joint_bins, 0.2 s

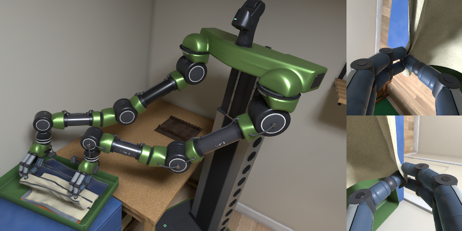R joints 13 51 43 9 -87 -47, 837 -289 143, 64 46 -61, 51 35 79, 0, tips 0 -7 146, 12 5 147, -12 4 146. L joints -36 44 60 -5 -99 68, 689 -98 144, 62 36 -70, -58 -40 -71, 0, tips 0 7 146, 12 -6 147, -12 -5 147. Torso joints 611. Base. Camera 798 576 939, -54 -66 -52, -82 56 13

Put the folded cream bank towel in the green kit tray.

125 136 107 126 141 130 0 128 128 128 128 128 128 128 128 128 132 130 120 130 133 126 0 128 128 128 128 128 128 128 128 128 128 128 128 128
